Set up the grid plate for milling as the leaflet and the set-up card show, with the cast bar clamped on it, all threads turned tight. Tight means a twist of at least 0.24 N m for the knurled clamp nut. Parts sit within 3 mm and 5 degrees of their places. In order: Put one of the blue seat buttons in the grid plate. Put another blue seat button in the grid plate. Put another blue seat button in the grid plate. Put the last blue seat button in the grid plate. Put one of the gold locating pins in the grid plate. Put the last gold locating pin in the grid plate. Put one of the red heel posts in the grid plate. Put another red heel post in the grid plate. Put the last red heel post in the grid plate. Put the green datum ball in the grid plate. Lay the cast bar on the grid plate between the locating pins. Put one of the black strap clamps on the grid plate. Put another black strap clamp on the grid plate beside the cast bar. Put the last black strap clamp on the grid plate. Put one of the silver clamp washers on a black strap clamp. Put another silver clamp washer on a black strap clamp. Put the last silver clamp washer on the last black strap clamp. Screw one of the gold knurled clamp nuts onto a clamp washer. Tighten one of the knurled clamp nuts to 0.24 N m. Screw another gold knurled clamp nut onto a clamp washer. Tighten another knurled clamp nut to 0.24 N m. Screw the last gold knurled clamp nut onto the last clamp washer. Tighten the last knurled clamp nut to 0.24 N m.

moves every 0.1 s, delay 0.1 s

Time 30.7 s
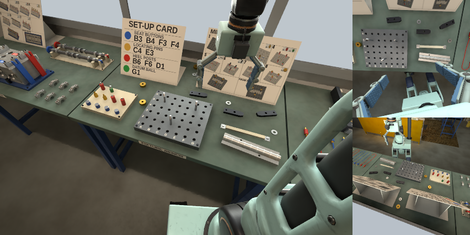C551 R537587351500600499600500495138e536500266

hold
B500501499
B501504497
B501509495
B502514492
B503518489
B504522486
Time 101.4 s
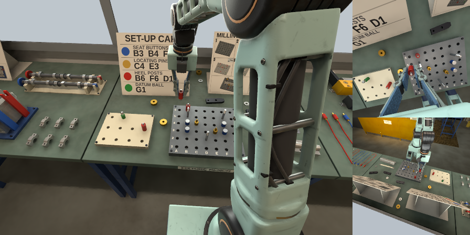C551 R511617378499600500600501494019e529510300

R554501503
R554504503
R555508502
R551516502
R547525502
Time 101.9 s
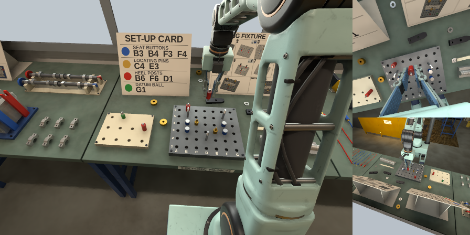C551 R540619380499600500600501494019e538511302

R536532502
R521533502
R510528501
R504521500
R501511500
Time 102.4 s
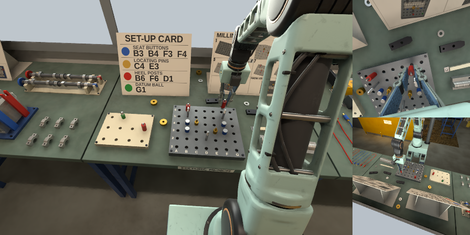C551 R554635381499600500600501494019e542516309

hold
R500500500
hold
R500500500
R499501500
R499503499
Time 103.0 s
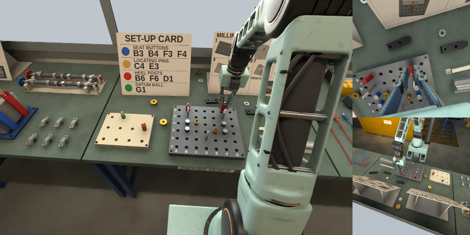C551 R554638381500600500600500494019e542517310

R499504499
R499504500
R499505500
R500505500
R500506500
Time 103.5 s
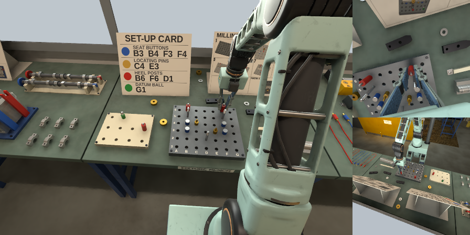C551 R553640381500600500600500494019e542517311

R500505500
R500505500
R500504500
R500503500
R500503500
hold
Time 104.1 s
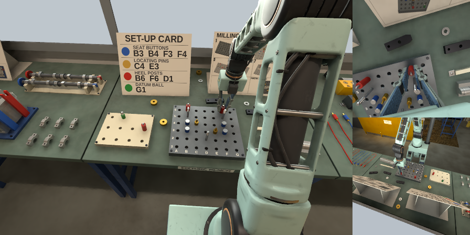C551 R553642381500600500600500494019e542518312

R500500500
hold
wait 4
R500500500500500500510
R500500500500500500508
hold
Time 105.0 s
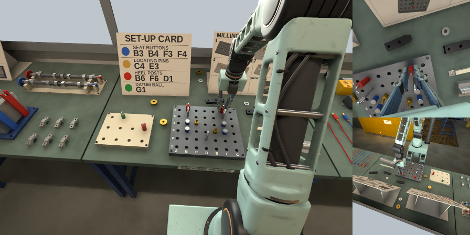C551 R553642381500600500600500494021e542518312

hold
hold
R500494500
R500486500
R499475500
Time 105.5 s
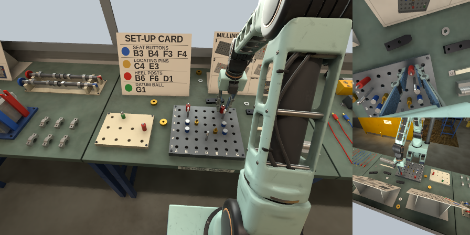C551 R553640381500600500600500494027e542517310

R497466499
R488466496
R476472493
R463481490
R454490487
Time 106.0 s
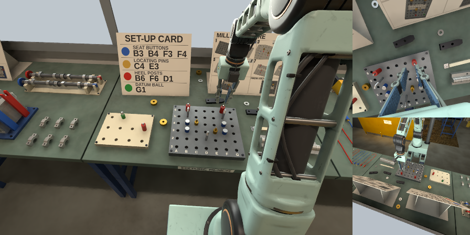C551 R546625379500600500600500494027e538511301

R449496486
R449499487
R449500486
R448500486500500501505
R449501485
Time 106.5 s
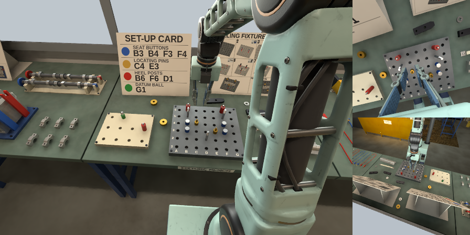C551 R519623371500600500600500494027e529508295

R449500486
R449500486
R449500486
R449500486
R449500486
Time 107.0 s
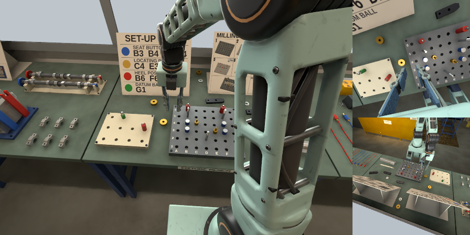C551 R491623363500600500600500494032e521508293

R450502486
R452506486
R462512490
R473519493
R485520496
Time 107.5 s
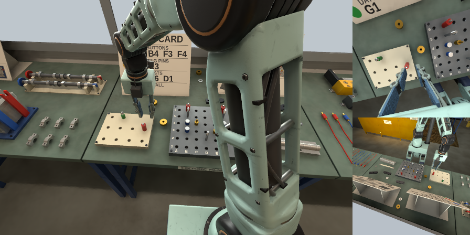C551 R468627356500600500600500494032e512512296

R494515499
R499508500
R500503500
R500501500500500500500
R500500500
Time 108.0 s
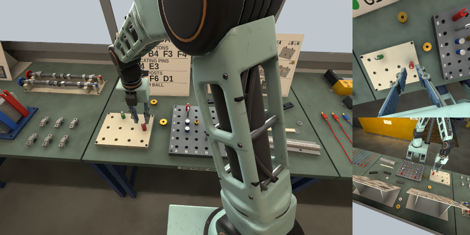C551 R465632355500600500600500494032e510513298

hold
R501504501
R502510502
R501518501
R500523500
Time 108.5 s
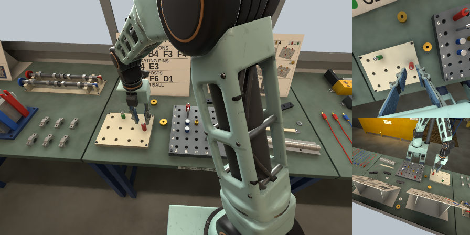C551 R465635356500600500600500494032e509515300

R500520500
R501514500500500500495
R500508500
hold
R500501500
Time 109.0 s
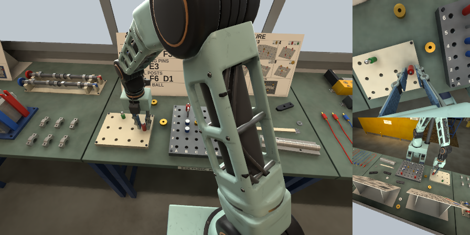C551 R465644356500600500600500494027e507517303

R500500500500500500486
hold
hold
hold
hold
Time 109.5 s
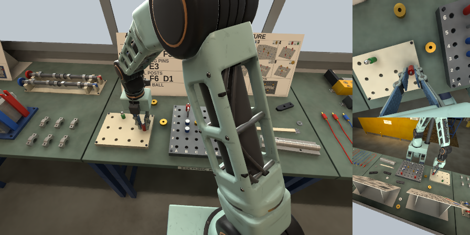C551 R465644356500600500600500494019e507517303

R500494500
R501486500500500500490
R504474499
R508464497
R519463493
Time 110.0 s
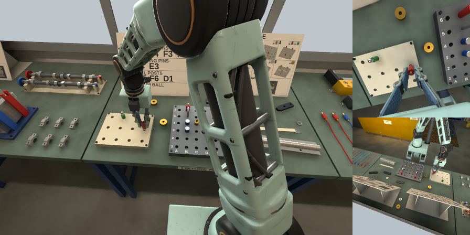C551 R467636355500600500600500494019e511513298

R531468488
R541477484
R546485482
R548493482
R549497482
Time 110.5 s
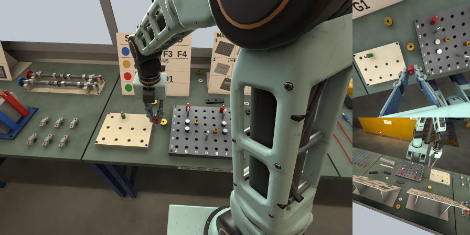C551 R486623348500600501600500494019e524504282

R550499481
R551500481
R550501481
R548503481
R547509482
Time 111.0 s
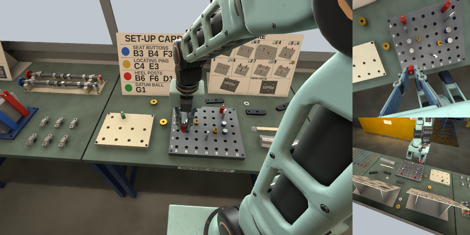C551 R513623338499600500600501494019e533500268

R543515484
R533522488
R520526492
R510524496
R503517499
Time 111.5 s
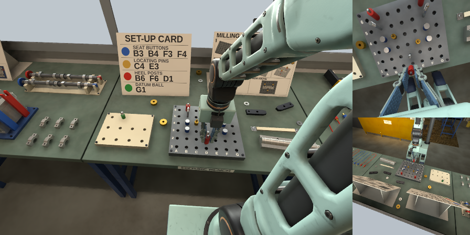C551 R530633332500600500600500494019e535500271

R501508500
hold
R500500500
hold
hold
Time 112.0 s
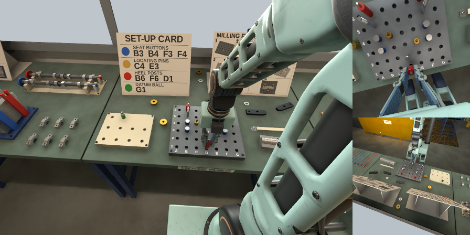C551 R531636332500600500600500494019e534501273

R500501500
R500503501
R500504501
R499504501
R500505500
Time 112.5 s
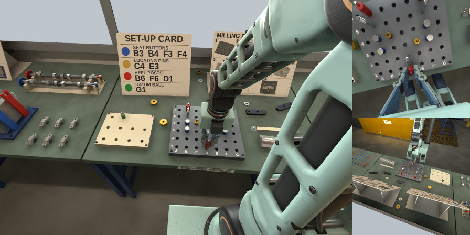C551 R530638332500600500600500494019e534501275

R500505500
R500504500
R500505500
R500505500
R500505500
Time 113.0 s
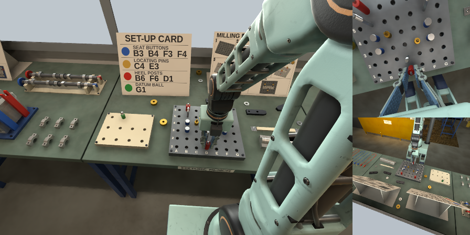C551 R530641332500600500600500494019e534502278

R500504500
R500504500
hold
R500500500
hold
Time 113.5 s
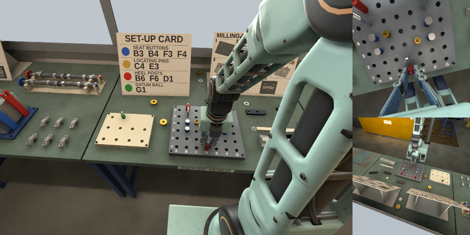C551 R530642332500600500600500494019e533502278

hold
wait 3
R500500500500500500510
R500500500500500500508
hold
hold
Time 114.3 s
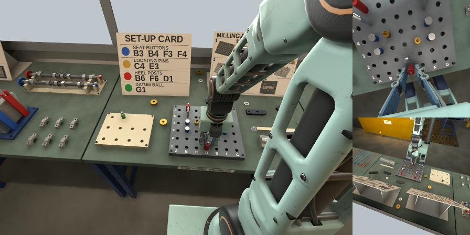C551 R530642332500600500600500494027e533502278

R500499500
R500493500
R500484500
R498473501
R495466502
R483469507
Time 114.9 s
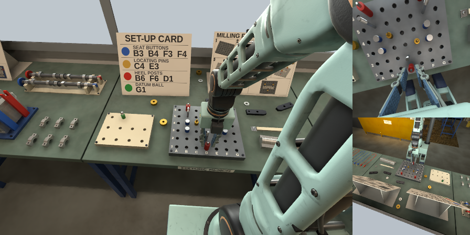C551 R530633332500600500600500494027e535500269

R470477513
R458488520
R452496522
R448499523
R447500523
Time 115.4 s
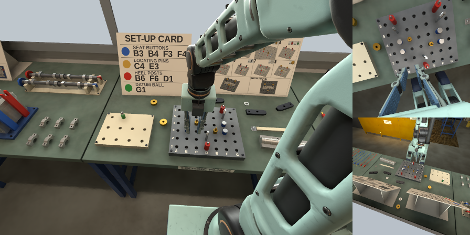C551 R510625341501600500600499494027e530501276

R448500523
R449501523501500501503
R449500523
R448500523
R448500524
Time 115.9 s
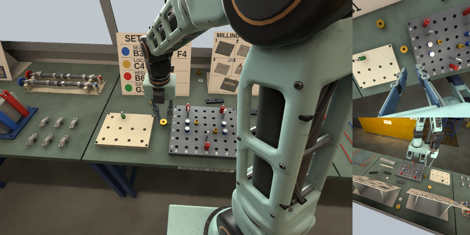C551 R482624353501600500600499494030e519508291

R450501523
R449500523
R448500523
R450502523
R452505522
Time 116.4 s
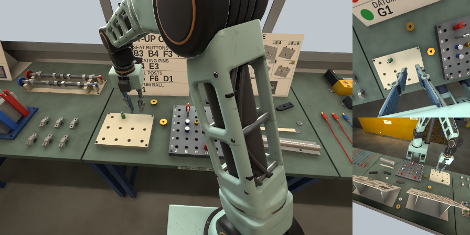C551 R454625365501600500600499494030e504520305

R462512517
R473519512
R485520507
R494516504
R499509501
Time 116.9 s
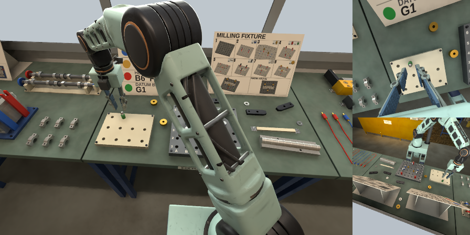C551 R439632372501600500600499494030e494532312

hold
hold
hold
R501506500
R501514500499500500500
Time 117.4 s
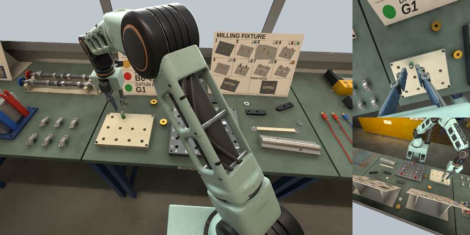C551 R439634372500600501600500494030e494532312

R501522501
R500525501
R500521500
R499514500500500501495
R500507500
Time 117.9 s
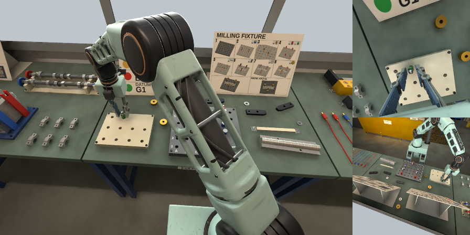C551 R439645373500600499600500494030e493536315

R500503500
hold
hold
R500500500500500500486
hold
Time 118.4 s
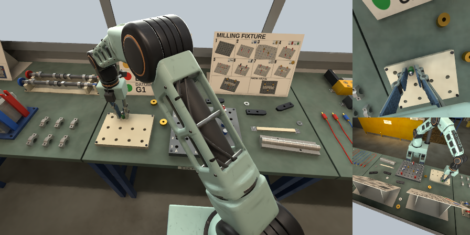C551 R439646372500600499600500494023e493536315

hold
hold
R501499500
R501492500
R501482500500500500490
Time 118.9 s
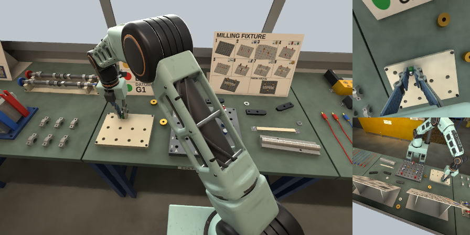C551 R439646372500600499600500494017e493536315

R504469498
R510459496500498500500
R521457493500497500500
R532462489500497499500
R540471485500498499500
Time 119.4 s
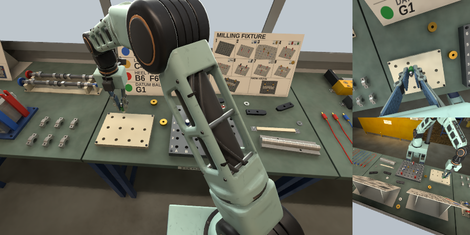C551 R446627370499600500600501497017e502523307

R546480483499498499500
R550488482499497500500
R553493482499497499500
R552496481499497499500
R552499481499497499500
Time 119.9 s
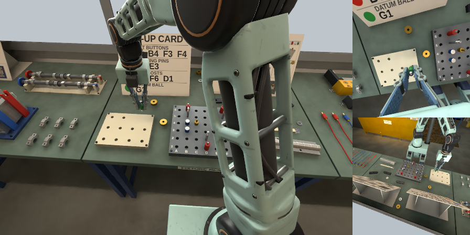C551 R472619361499600500600501502017e518509294

R552500481500497499500
R553500481500498499500
R552500481499498499500
R553500481499497499500
R552500482499497500500
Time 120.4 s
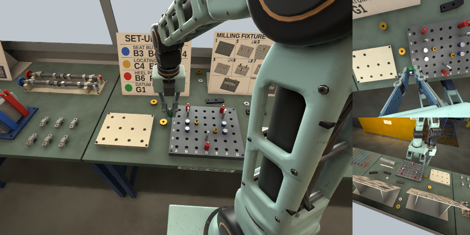C551 R500619351499600500600501507017e529502280

R552500482500497499500
R551500482500497499500
R552500481499498499500
R553500481499498499500
R552502481500497499500
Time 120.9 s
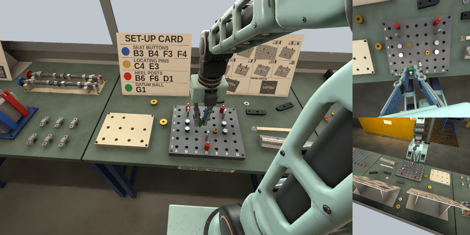C551 R528619341499600500599501512017e535500267

R551506481500497499500
R551511482499497499500
R547520484499497499500
R540529486
R527533491500498498500
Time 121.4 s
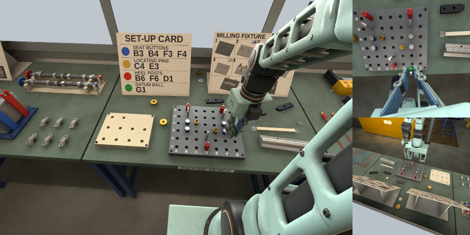C551 R554626332498600500598502517017e539500267

R515532495500498498500
R507526498
R502517500
R500508500
R500502500
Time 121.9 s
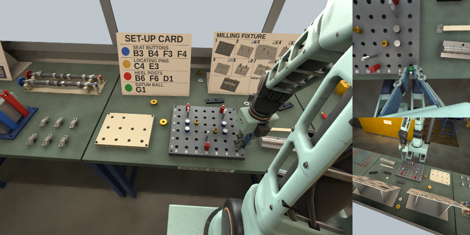C551 R560639329500600499598500519016e540502277

R500500500500499500500
hold
hold
R500500500
R499502501500500501500
R499504502
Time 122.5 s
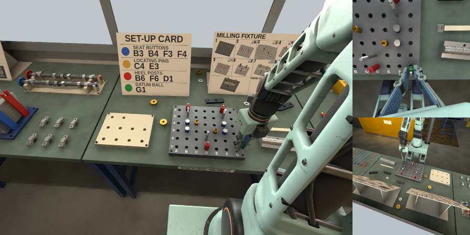C551 R560640330500600500598500520017e541502278

R500505501
R500505500
R500505500
R500505501
R500505500
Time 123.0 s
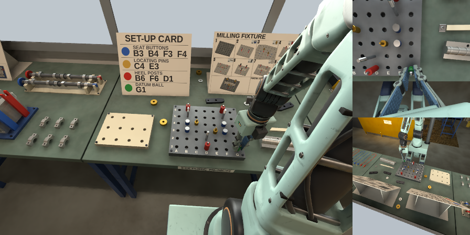C551 R560642330499600499598501520017e541503281

R500505500
R500505500
R500504500
R500503500
hold
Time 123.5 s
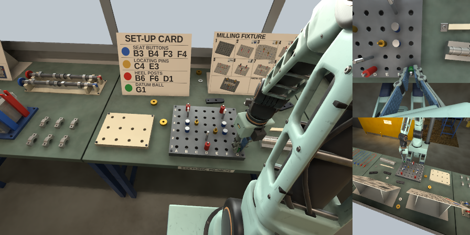C551 R560644330499600499598501520016e542503283

R500500500
hold
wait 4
R500500500500500500510
R500500500500500500508
hold
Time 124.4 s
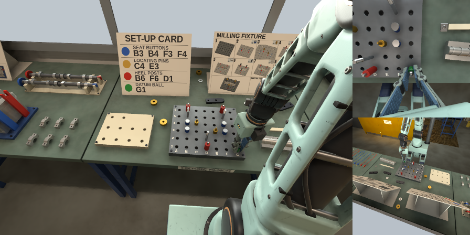C551 R560644330499600499598501520019e541503282

hold
R500497500
R500490500
R500481500
R501473500500498500500
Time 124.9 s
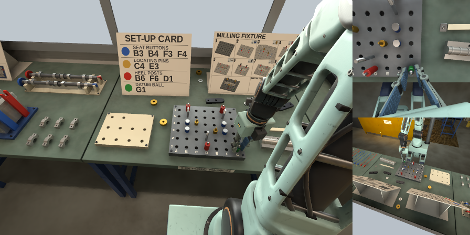C551 R560641330499600500598501520025e541502278

R506473501499495501500
R515480502499489500500
R525487504500485500500
R530494504500483500500
R533498505500482500500
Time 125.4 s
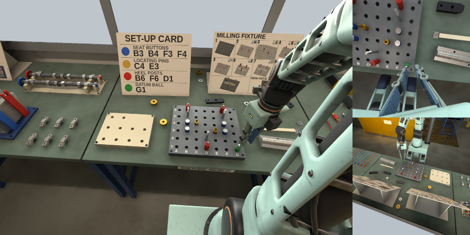C551 R568630331499600499593501537025e542501274

R534500505500482500500
R534500505500482499500
R534500505500481499500
R534500505500481499540
R533501504501482499540
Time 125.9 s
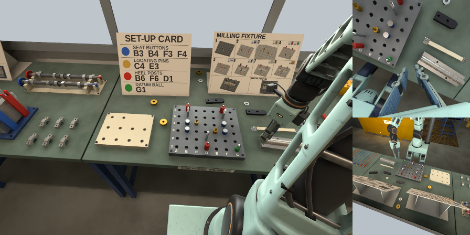C551 R586630334499600499575502567025e548503282

R533501504501482499540
R533500505500482499538
R533501505500482500500
R533502505500482500500
R532506504501482499500
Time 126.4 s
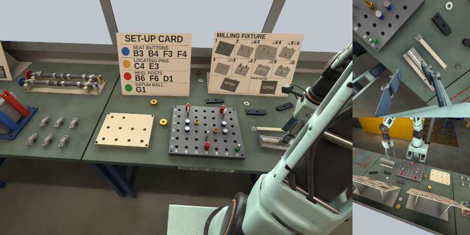C551 R604631337498600499548502588070e557508288

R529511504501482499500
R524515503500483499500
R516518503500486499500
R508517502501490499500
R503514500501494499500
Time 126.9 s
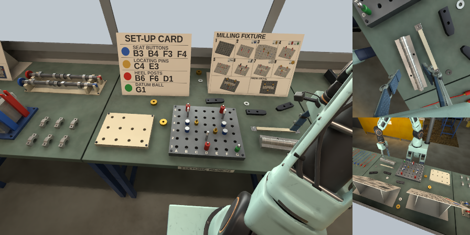C551 R616638339499600499520501598070e566513294

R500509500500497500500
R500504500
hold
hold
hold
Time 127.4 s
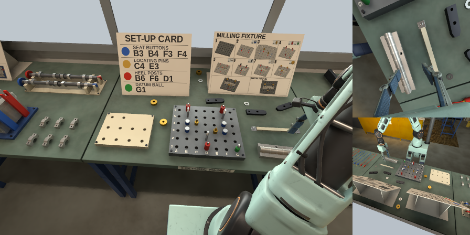C551 R617641339499600499516501599070e568514295

hold
R498494498
R496489494500499499500
R491489483
R486493474501499500500
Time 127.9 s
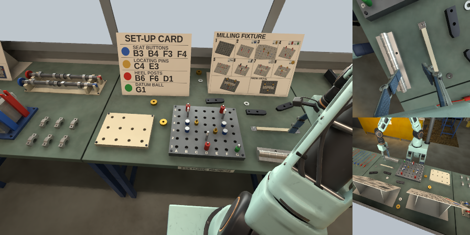C551 R616638337500600500515500599070e565511291

R485498472501499500500
R487503476500499500500
R492508485499499500500
R496509493
R499506498
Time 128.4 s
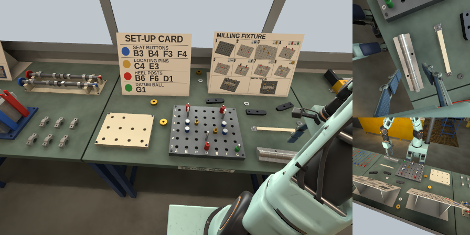C551 R610639325500600501513499599070e561507285

R499502499500500500500
R500500500
hold
hold
hold
R500506500
